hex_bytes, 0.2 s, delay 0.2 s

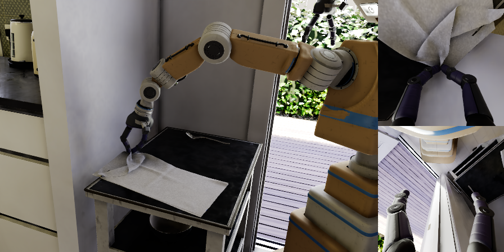R 481 72 1172, 0 100 0, -91 0 -42, 126, tips 0 -74 146, 0 74 147. L -182 457 998, -29 95 9, -88 -23 -42, 0, tips 0 8 147, 0 -8 147. Camera 1182, 2 34 94, 100 -5 0

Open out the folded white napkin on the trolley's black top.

80080080080080080000080080080080080080079B7CE8227F67D7806FFF800800800800800800
